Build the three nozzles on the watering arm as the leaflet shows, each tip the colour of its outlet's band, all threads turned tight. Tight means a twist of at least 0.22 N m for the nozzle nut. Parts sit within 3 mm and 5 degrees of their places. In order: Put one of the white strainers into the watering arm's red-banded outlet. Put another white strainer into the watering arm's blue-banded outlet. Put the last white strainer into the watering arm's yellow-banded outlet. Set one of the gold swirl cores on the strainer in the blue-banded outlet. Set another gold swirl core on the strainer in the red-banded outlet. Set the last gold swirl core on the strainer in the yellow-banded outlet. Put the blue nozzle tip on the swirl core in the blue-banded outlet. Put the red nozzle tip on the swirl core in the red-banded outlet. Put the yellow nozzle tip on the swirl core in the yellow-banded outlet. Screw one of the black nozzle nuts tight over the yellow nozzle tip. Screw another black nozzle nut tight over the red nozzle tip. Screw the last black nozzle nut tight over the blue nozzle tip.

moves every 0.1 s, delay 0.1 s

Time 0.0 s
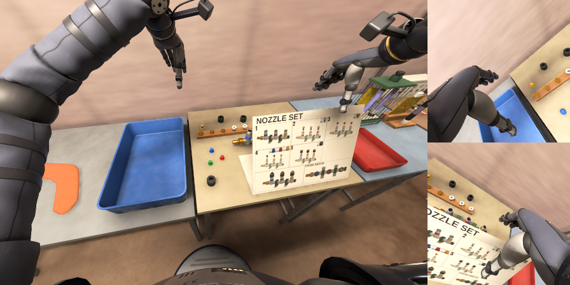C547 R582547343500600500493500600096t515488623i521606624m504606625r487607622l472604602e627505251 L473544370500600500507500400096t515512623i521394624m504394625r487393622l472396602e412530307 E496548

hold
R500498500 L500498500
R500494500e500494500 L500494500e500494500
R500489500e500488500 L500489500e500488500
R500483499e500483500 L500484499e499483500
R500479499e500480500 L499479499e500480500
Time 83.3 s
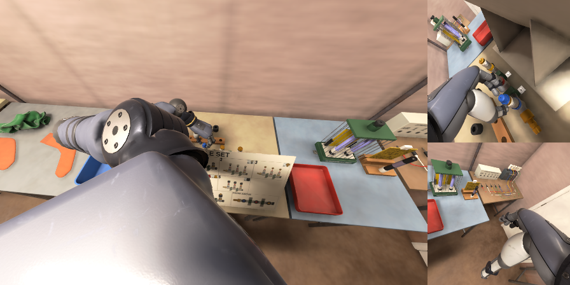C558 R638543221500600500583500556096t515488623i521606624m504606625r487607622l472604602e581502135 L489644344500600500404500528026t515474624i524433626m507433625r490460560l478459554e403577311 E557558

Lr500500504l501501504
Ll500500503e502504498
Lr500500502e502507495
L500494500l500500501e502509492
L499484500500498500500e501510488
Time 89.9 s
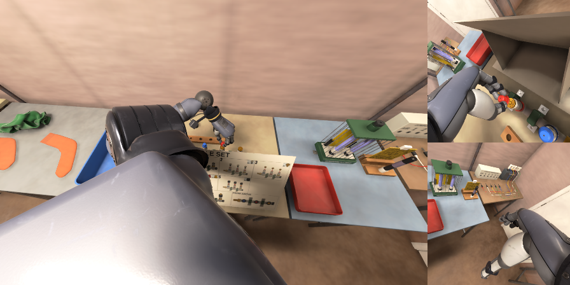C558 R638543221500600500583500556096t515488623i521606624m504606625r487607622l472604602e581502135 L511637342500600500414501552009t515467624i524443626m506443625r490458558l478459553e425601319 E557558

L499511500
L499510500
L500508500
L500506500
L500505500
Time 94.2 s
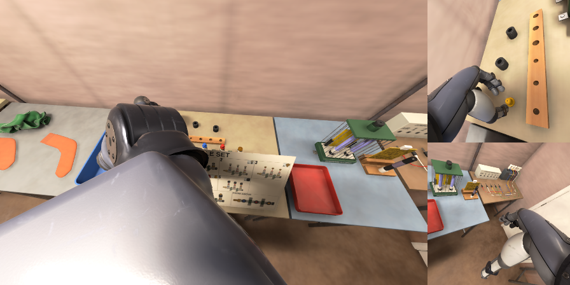C558 R638543221500600500583500556096t515488623i521606624m504606625r487607622l472604602e581502135 L440663389500600499412500453026t515474624i524432626m506432625r490459566l479461559e418601304 E557558

hold
L500499499501500500500
hold
L500500500
L501504501
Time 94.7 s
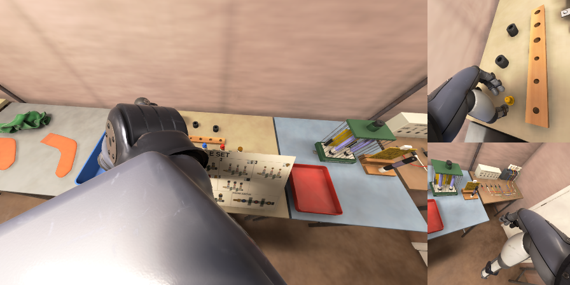C558 R638543221500600500583500556096t515488623i521606624m504606625r487607622l472604602e581502135 L439664389500600500412500452026t515474624i524432626m506432625r490459566l479461559e419602304 E557558

L503510503
L503515503
L502517502
L502515501
L501511500
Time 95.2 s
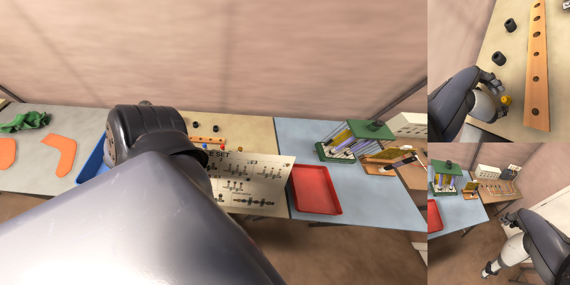C558 R638543221500600500583500556096t515488623i521606624m504606625r487607622l472604602e581502135 L440671390500600500412500452026t515474624i524432626m506432625r490459566l479461559e421604305 E557558

L500506500
hold
L500500500
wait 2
Lt500495500i500507500m500505500
hold
Li500507499m500505500
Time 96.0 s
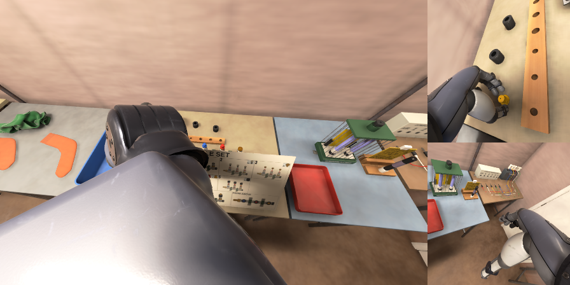C558 R638543221500600500583500556096t515488623i521606624m504606625r487607622l472604602e581502135 L441673390500600500412500452021t515471624i524436626m506435625r490459566l479461559e422605306 E557558

Lt500496500i500507499m500505500
Lt500496500i500506500m500505500
Lt500496500m500505500
Lt500501500i500499500m500505500
Lm500503500
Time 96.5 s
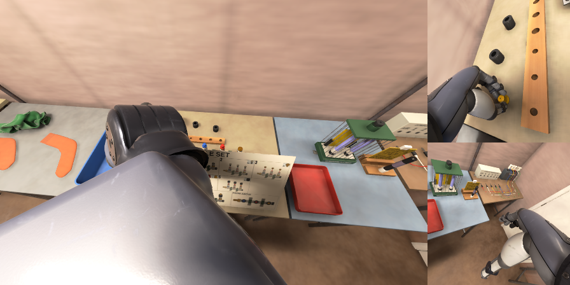C558 R638543221500600500583500556096t515488623i521606624m504606625r487607622l472604602e581502135 L441673390500600500412500452010t514468625i524443626m506442626r490459566l479461559e422605306 E557558

Lt501494499i499505499m500501499r500500499
Lt501491498i499506499r500500497l500499498
L500498500t501493498i499505499l501500497
L500495500m500502499r500500497l501500497
L501488499500501500500r500500497l500499498
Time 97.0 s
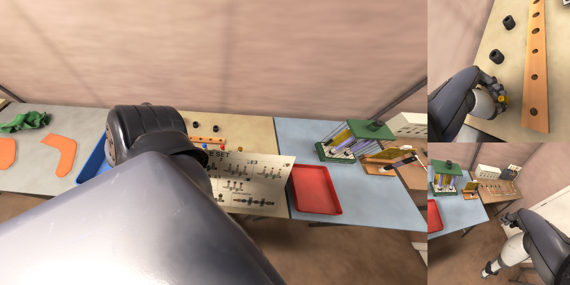C558 R638543221500600500583500556096t515488623i521606624m504606625r487607622l472604602e581502135 L441672390500600500412500452009t515467624i524444626m506442626r490459564l479461557e422604306 E557558

L504480497500504500500t501494499
L513473493500507500500r500499498l500499499
L526470486500511500500l500500499
L536471480500513500500t501493498
L542474477500514499500i499505498r499500499l500500499
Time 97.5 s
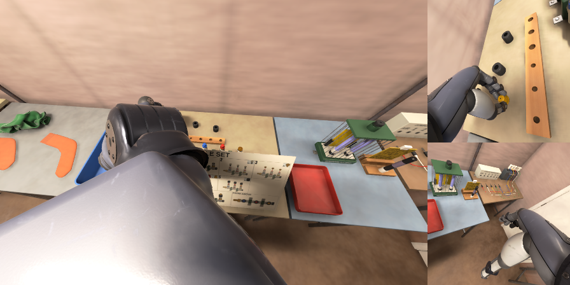C558 R638543221500600500583500556096t515488623i521606624m504606625r487607622l472604602e581502135 L447661387500600501408500461009t514467625i524444626m506443625r490459560l479460555e419602303 E557558

L544476475499514499500t501492498m500503499r499500498l500499499
L544476475499514500500r500499498l500499498
L544476476500515500500
L544477476500515499500
L544477476499514499500
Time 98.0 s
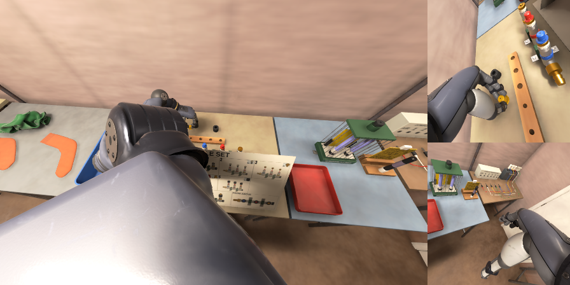C558 R638543221500600500583500556096t515488623i521606624m504606625r487607622l472604602e581502135 L470648374499600501401500487008t514467624i524444626m506443625r490458558l478459553e417601302 E557558

L545477476499514500500
L546480475500514500500
L547485475500514499500
L547490474499514499500
L548494474499514499500
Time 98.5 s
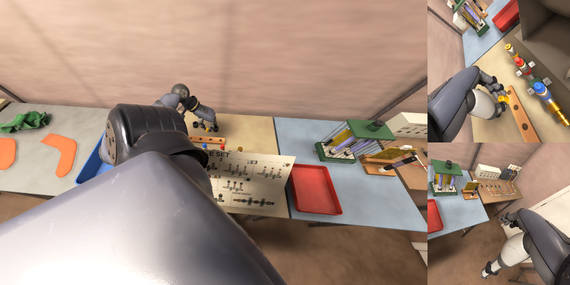C558 R638543221500600500583500556096t515488623i521606624m504606625r487607622l472604602e581502135 L495637361500600501401500514008t514467624i524444626m506443625r490458558l478459552e419600310 E557558

L549497474500515499500
L549498474500515500500e528508525
L548499474500514500500
L546500475500513499500
L538503479500511499500
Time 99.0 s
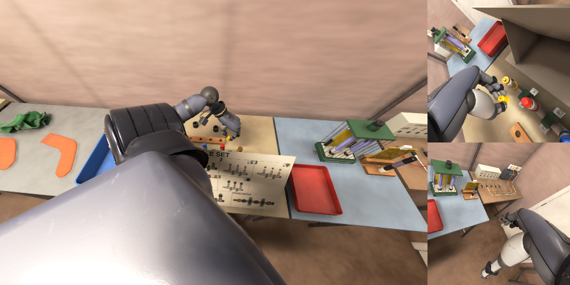C558 R638543221500600500583500556096t515488623i521606624m504606625r487607622l472604602e581502135 L521635347499600501408499540008t514467624i524444626m506443625r490458558l478459552e432603324 E557558

L527507485499508499500
L516508491499505499500
hold
hold
hold
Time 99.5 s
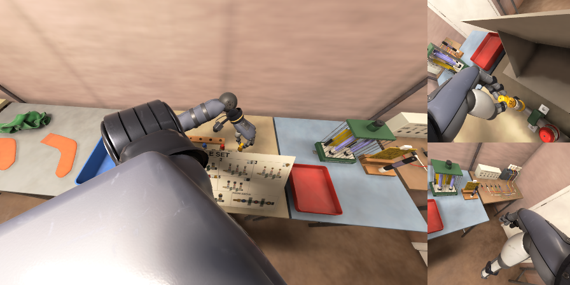C558 R638544221500600500583500556096t515488623i521606624m504606625r487607622l472604602e581502135 L534638340500600500415500552008t514467624i524444626m506443625r490458558l478459552e443606328 E557558

L500500500
Le496494507
Le490481519
Le486469527
Le487464529
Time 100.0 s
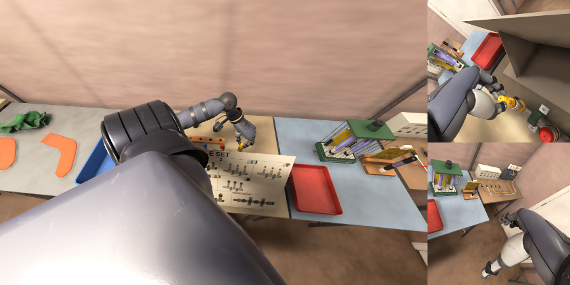C558 R638543221500600500583500556096t515488623i521606624m504606625r487607622l472604602e581502135 L534637340500600500414500552008t514467624i524444626m506443625r490458558l478459552e441602332 E557558

Le491463528
Le494464526
Le497465524
Le500466521
Lt502492498i499506498e502468518
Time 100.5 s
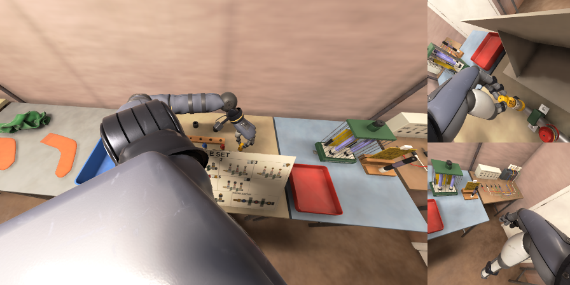C558 R638543221500600500583500556096t515488623i521606624m504606625r487607622l472604602e581502135 L534637340500600500414500552008t514467624i524444626m506443625r490458558l478459552e436583347 E557558

Le504471516
Le504474514
Le505478511
Le505481509
Le505483508
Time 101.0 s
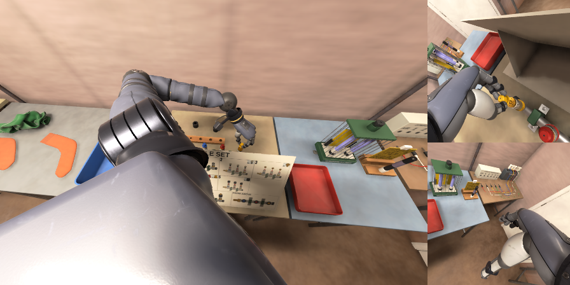C558 R638543221500600500583500556096t515488623i521606624m504606625r487607622l472604602e581502135 L534638340500600500414500552008t515467624i524444626m506443625r490458558l478459552e438568355 E557558

Le506485507
Le505486506
Le505488505
Le504490504
Le504490504
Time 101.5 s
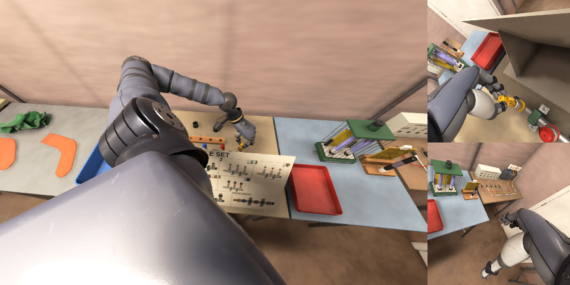C558 R638543221500600500583500556096t515488623i521606624m504606625r487607622l472604602e581502135 L534638340501600500414500552008t515467624i524444626m506443625r490458558l478459552e441560358 E557558

Le504490504
Le504492503
Le504491503
Le505492503
Le505492503
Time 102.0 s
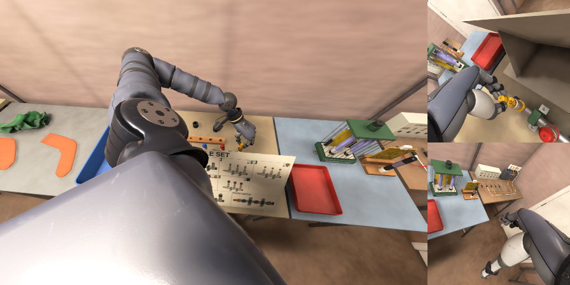C558 R638543221500600500583500556096t515488623i521606624m504606625r487607622l472604602e581502135 L534638340501600500414501552008t515467624i524444626m506443625r490458558l478459552e444555361 E557558

Le504491503
Le505491503
L500500500e505491503
hold
hold
